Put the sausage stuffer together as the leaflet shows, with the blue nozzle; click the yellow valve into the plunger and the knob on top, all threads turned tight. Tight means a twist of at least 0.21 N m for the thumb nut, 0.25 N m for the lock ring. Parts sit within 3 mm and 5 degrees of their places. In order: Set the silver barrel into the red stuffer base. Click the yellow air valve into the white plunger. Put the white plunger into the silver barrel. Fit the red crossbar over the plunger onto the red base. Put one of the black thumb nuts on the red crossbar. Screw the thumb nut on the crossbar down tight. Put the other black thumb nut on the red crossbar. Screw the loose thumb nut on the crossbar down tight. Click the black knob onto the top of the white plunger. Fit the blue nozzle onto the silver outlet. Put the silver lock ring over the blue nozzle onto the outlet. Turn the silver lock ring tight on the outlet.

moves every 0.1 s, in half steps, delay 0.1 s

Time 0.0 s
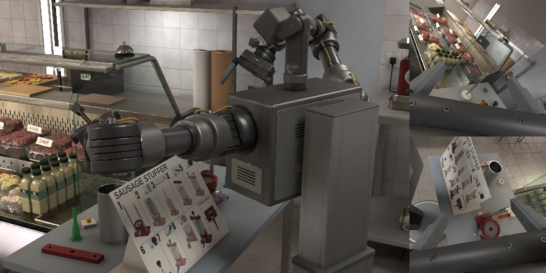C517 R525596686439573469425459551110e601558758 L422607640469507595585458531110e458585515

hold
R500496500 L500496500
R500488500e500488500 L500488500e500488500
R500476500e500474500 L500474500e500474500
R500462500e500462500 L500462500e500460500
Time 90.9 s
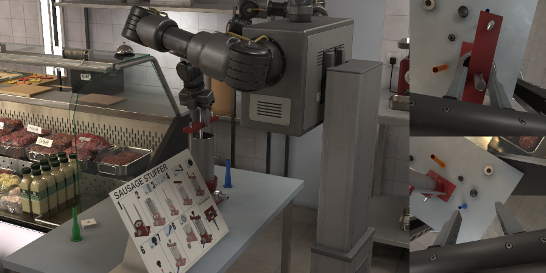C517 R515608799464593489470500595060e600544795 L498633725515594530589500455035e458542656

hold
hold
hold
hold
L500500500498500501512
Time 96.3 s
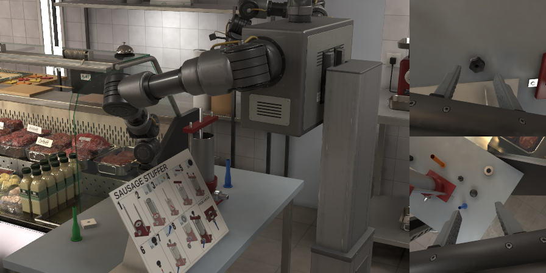C517 R515608799464593489470500595060e600544795 L456696678500600500573500569057e444586633

L502538499
L500544500
L501542502
L500536500500502500500
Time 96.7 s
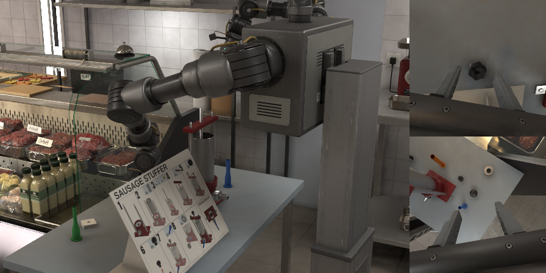C517 R515608799464593489470500595060e600544795 L456703678500600500573500568057e447591633

L500524500
L500516500
hold
hold
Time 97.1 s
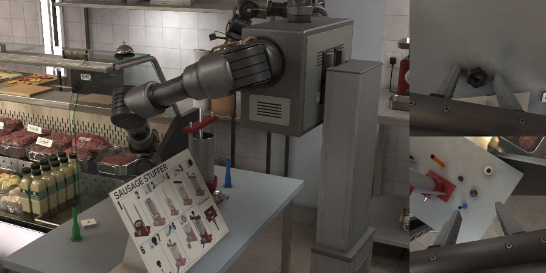C517 R515608799464593489470500595060e600544795 L456708678500600500574500568057e449595635

hold
L499500498500500500460
L500500497500500500460
L502500499500500500460
L500500500500500500460
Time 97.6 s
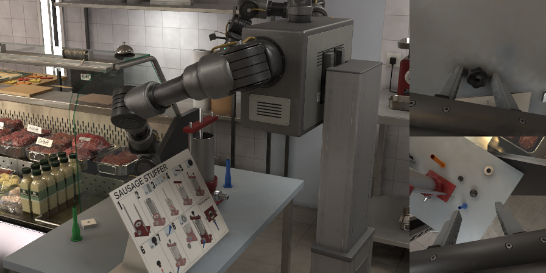C517 R515608799464593489470500595060e600544795 L456708678500600500574500568042e449595634

L500500500500500500465
hold
L500494500
L500486500
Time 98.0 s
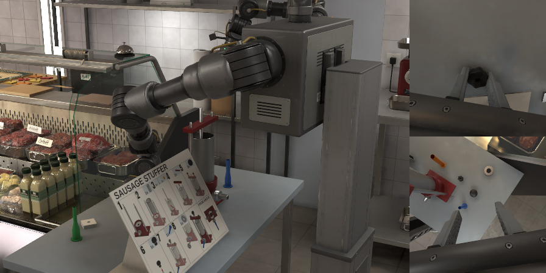C517 R515608799464593489470500595060e600544795 L456708678500600500574500568030e449595634

L500470500
L502452499
L500446500
L499458498
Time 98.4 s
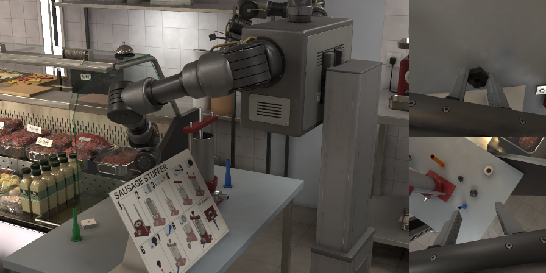C517 R515608799464593489470500595060e600544795 L456701678500600500574500568030e447592633

L500476500
L500490500
hold
hold
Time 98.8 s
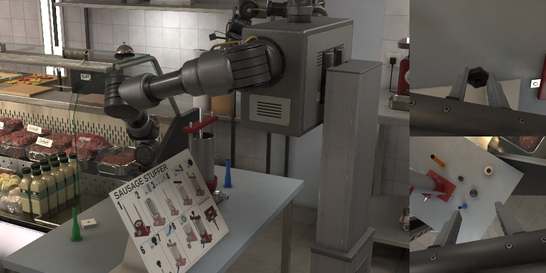C517 R515608799464593489470500595060e600544795 L456697678500600500574500568030e445587633

hold
L500490500500494500500
L500476500500488500500
L500452500500478500500
L502430499500468500500
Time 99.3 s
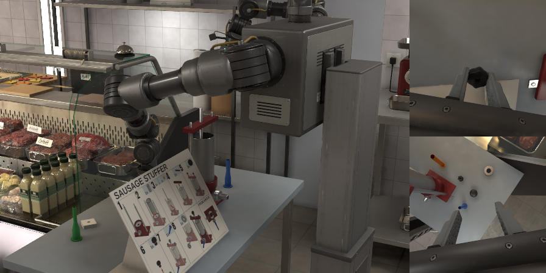C517 R515608799464593489470500595060e600544795 L456695678500600500571500570030e444586632

L502402499500454500500
L499382498500444500500
L500370500499440498500
L500366500499438498500e483420485
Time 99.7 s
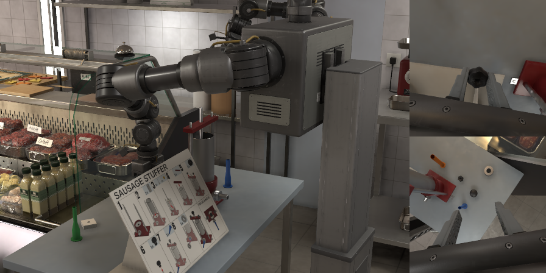C517 R515608799464593489470500595060e600544795 L456680678500600501552500585030e440577628

L500364500499436498500e488396492
L502364499499436498500e496374495
L502364499499434498500e505362496
L502362499497434500500e512368493
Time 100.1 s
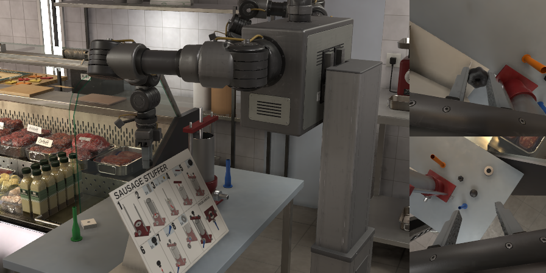C517 R515608799464593489470500595060e600544795 L455651678500600501507499600030e437557625

L500362500499436498500e520372489
L504368502499436498500e524386485
L510378510500436500500e533392494
L525396521499436498500e536416509
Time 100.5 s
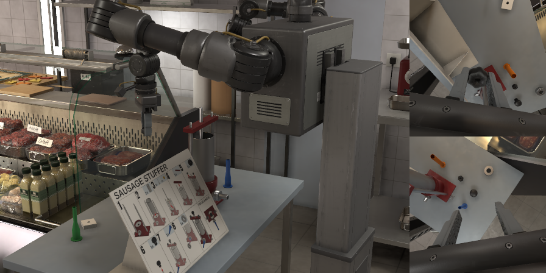C517 R515608799464593489470500595060e600544795 L456627678500600500469500595030e441532623

L543422540499436498500e543434534
L559446557499436498500e548450553
L577472576500436500500e553474578
L587488589500434500500e553498591
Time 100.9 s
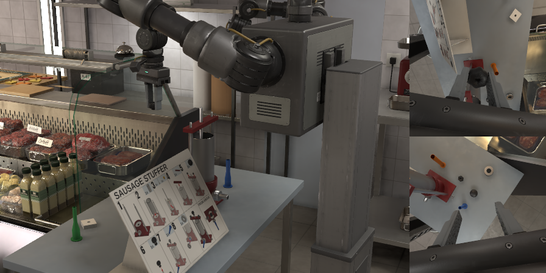C517 R515608799464593489470500595060e600544795 L461608683500600500431500573030e449518628

L591504591500434500500
L586514584500436500500e559516591
L573534567500440500500e554518577
L556550553503446500500e540530563
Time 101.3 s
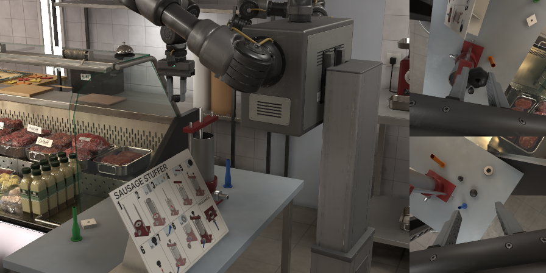C517 R515608799464593489470500595060e600544795 L478606700500600499407500536030e460519647

L534562532503456500500
L517562517502466499500
L505550506500478500500
L501534502500490500500
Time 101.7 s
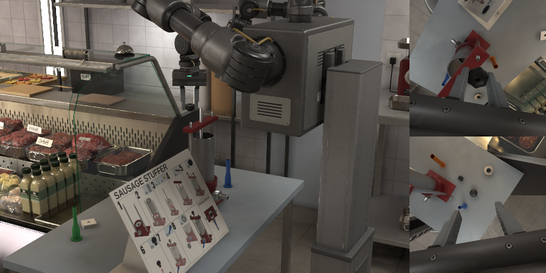C517 R515608799464593489470500595060e600544795 L489618710500600500400500499030e465527657

L502518499
hold
hold
L499498498
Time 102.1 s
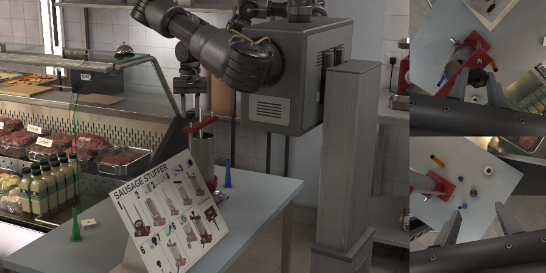C517 R515608799464593489470500595060e600544795 L489623711500600500400500495030e465530659

hold
hold
hold
hold
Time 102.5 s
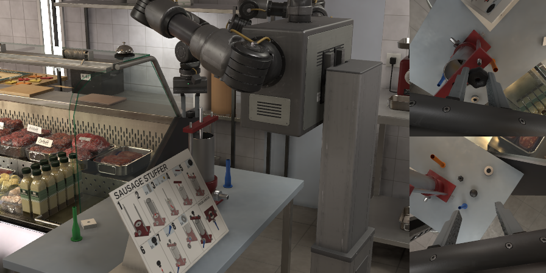C517 R515608799464593489470500595060e600544795 L489622710500600500400500495030e465530658

L499498498
hold
hold
hold
hold
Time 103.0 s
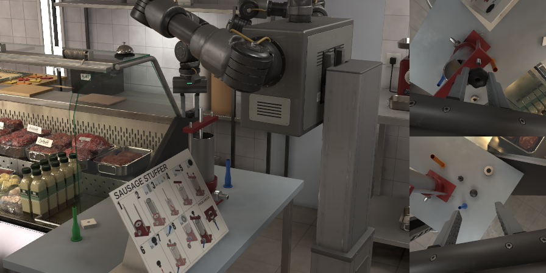C517 R515608799464593489470500595060e600544795 L489622710500600500400500495030e465530658

L502502496
L502504493
L501504489
L500504487
L501504486
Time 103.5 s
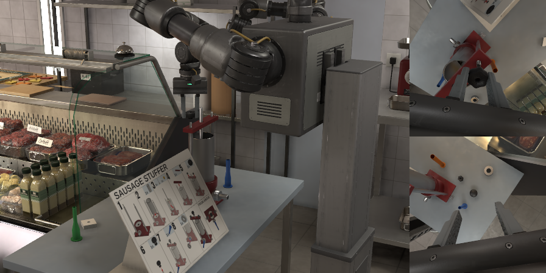C517 R515608799464593489470500595060e600544795 L489623709500600500400500495030e464530658

L501506489
L502506490
L501506494
L500506497
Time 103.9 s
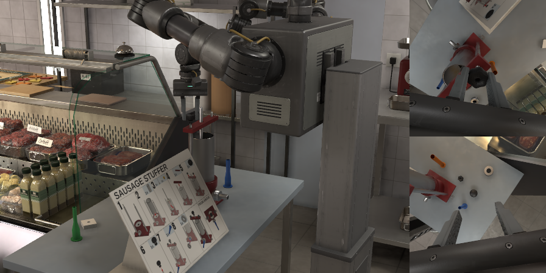C517 R515608799464593489470500595060e600544795 L489624707500600500400500495030e463531657

L500510500
L500512500
L500512500
L500510500
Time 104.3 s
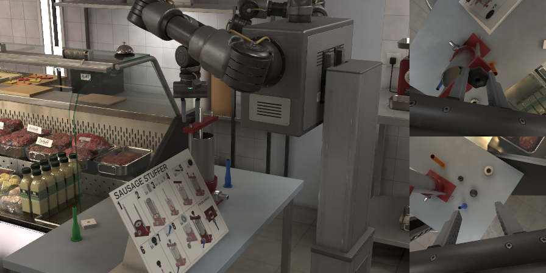C517 R515608799464593489470500595060e600544795 L489626707500600500400500495030e462532657

L500510500
L500510500
L499508498
L500508497
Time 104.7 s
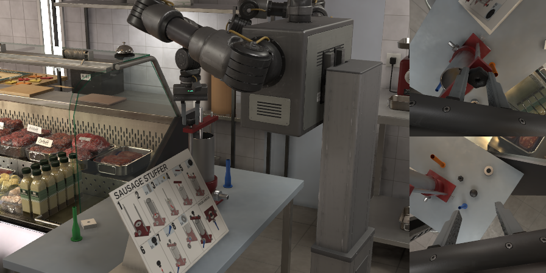C517 R515608799464593489470500595060e600544795 L489628707500600500400500495030e462534658

hold
hold
L500506500500504500500
L500508500500512500500
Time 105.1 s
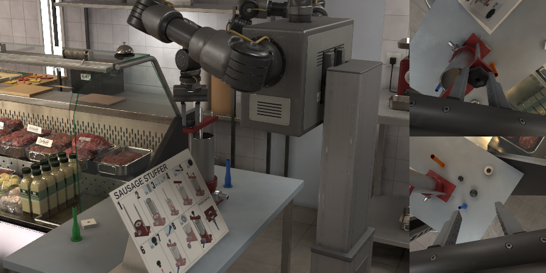C517 R515608799464593489470500595060e600544795 L489628707500600500400500495030e462534657

L500508500500538500500e504492502
L500508500500568500500e510482502
L500508500500594500500
L500508500500608500500
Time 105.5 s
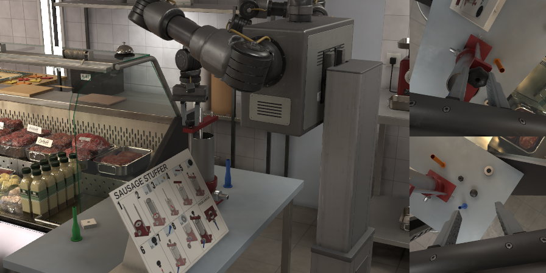C517 R515608799464593489470500595060e600544795 L489628707500600500403500526030e463532658

L500508500500616500500
L499508498500616500500e517476505
L499508498500616500500e519474505
L499508498500618500500
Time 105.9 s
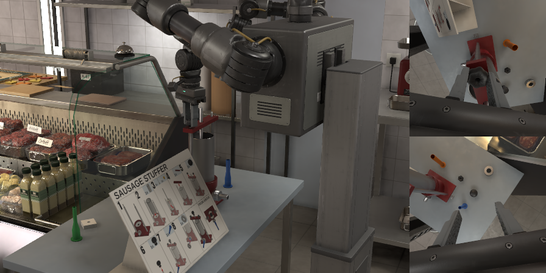C517 R515608799464593489470500595060e600544795 L489628707500600500448500586030e466528658

L500508500500618500500
L500508500500616500500
L500508500501618502500e507496505
L500508500501618502500e503500503
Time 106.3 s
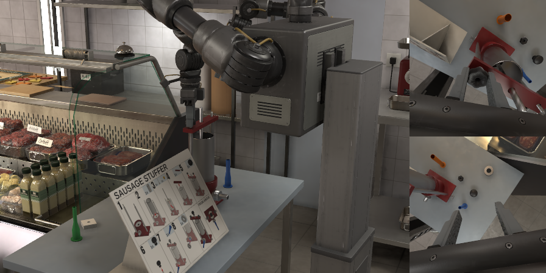C517 R515608799464593489470500595060e600544795 L489628707500600500524500597030e469523659

L500508500500618500500e498504501
L500508500500616500500e501502502
L500508500500618500500e498506501
L500508500500616500500e500504503
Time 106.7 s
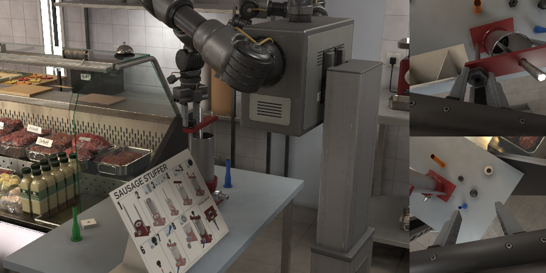C517 R515608799464593489470500595060e600544795 L489629707500600501586500551030e470523659

L500508500500618500500e497508503
L500508500498616501500e500504503
L500508500498616501500e498508501
L500508500500616500500e501504502
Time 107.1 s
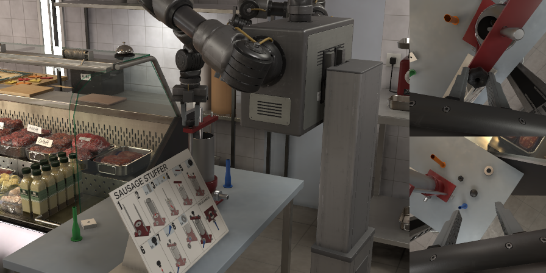C517 R515608799464593489470500595060e600544795 L489629707500600500597500475030e469523659

L500508500500618500500e498506501
L500508500500616500500e500504503
L500508500500616500500e497508503
L500508500500618500500e500504503
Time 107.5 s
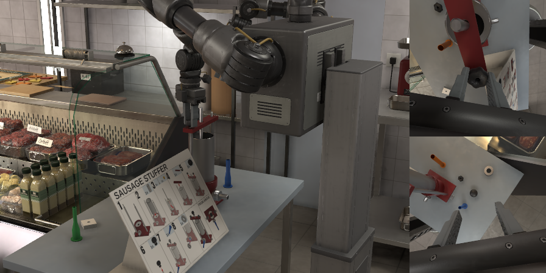C517 R515608799464593489470500595060e600544795 L489629707500600500551500414030e469523659

L500508500500618500500e498506501
L500508500500616500500e505500503
L500508500500608500500
L500508500500592500500
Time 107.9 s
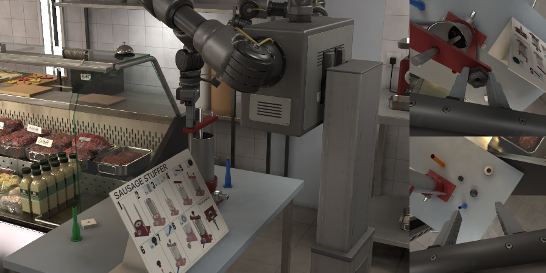C517 R515608799464593489470500595060e600544795 L489629707500600500476500403030e470523659

L500508500500556500500
L500508500500524500500
hold
hold
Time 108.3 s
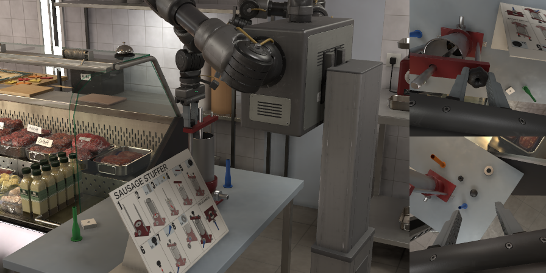C517 R515608799464593489470500595060e600544795 L489629707500600500446500416030e472521659

L500506500500498500511
L500504500500488500500
L500504500500460500500
L499500498500428500500
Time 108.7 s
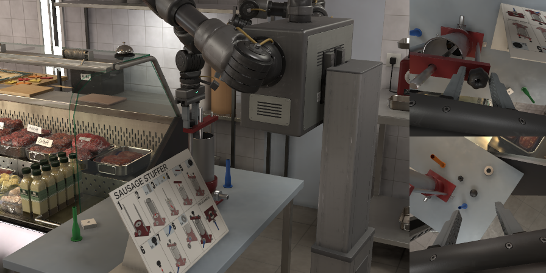C517 R515608799464593489470500595060e600544795 L489629707500600500451500413041e471521660

L500500497500402500500
L500498497500386500500
L502500499500380500500
L500500500500378500500
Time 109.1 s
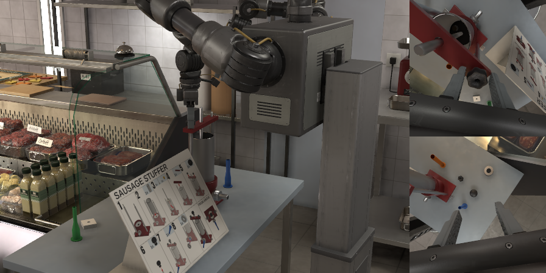C517 R515608799464593489470500595060e600544795 L489629707500600500516500401041e468525659

L500502500500378500500
L500500500500378500500
L500500500500378500500e487520497
L502500499500378500500
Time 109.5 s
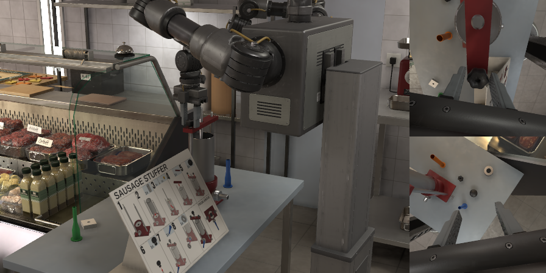C517 R515608799464593489470500595060e600544795 L489629707500600500584500445041e464531658

L500500500500378500500
L500500500500380500500
L500500500500378500500
L499500498500378500500e494512499
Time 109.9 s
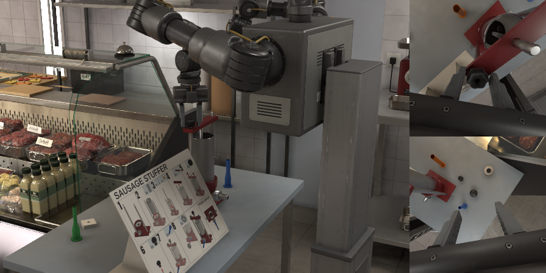C517 R515608799464593489470500595060e600544795 L489629707500600500597500525041e462536658

L499500498500378500500e500500500
L502500499500378500500
L502500499500378500500e501502502
L500500500500378500500
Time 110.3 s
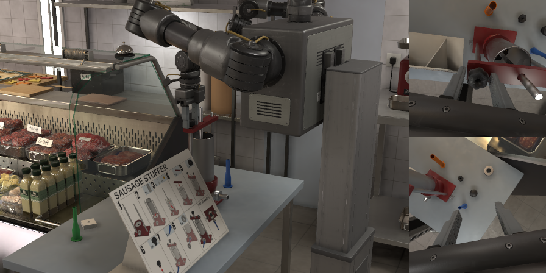C517 R515608799464593489470500595060e600544795 L489629707500600500547500588041e461538657

L500500500500378500500e503492500
L502502499500378500500e500500500
L499498498500380500500e504492502
L502500499500378500500e500500500
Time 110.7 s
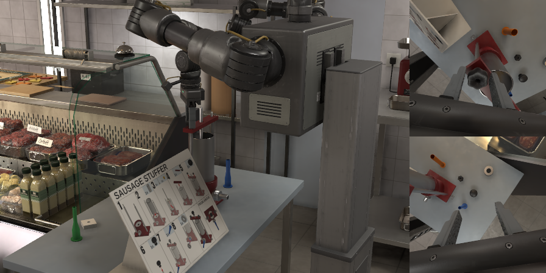C517 R515608799464593489470500595060e600544795 L489629707500600500467500594041e461537657

L500500500500378500500e500500500
L500500500499380498500e500500500
L500500500500388500500
L500500500500406500460e497508500
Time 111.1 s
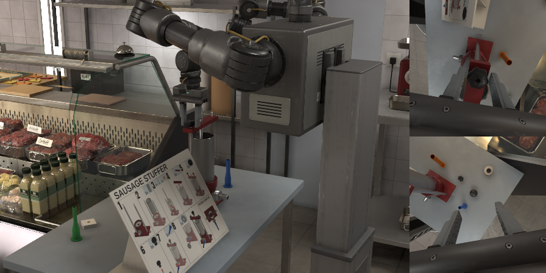C517 R515608799464593489470500595060e600544795 L489629707500600500408500539041e461537658

L502500499500446500460
L499498498500488500460
L499500498500536500500
L500500500500570500490
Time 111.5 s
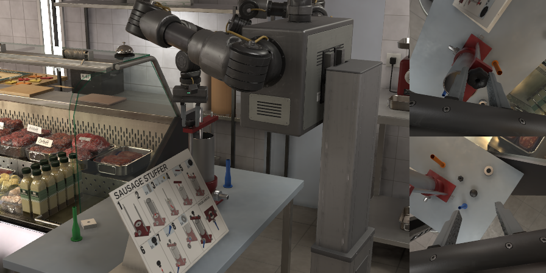C517 R515608799464593489470500595060e600544795 L489629707500600500401500512032e461538658

L500500500500598500490
L500500500500614500490e511472501
L500500500500622500500
L500500500500622500500
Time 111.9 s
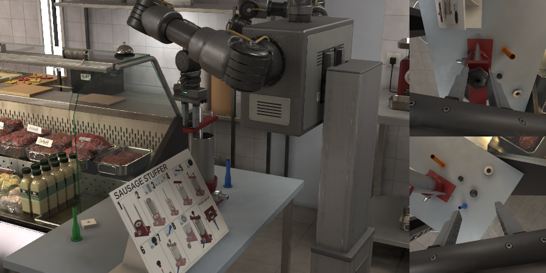C517 R515608799464593489470500595060e600544795 L489629707500600500430500571031e462535658

L500500500500622500500e514472501
L500500500500622500500
L500500500500624500500
L500500500500624500500e518472503
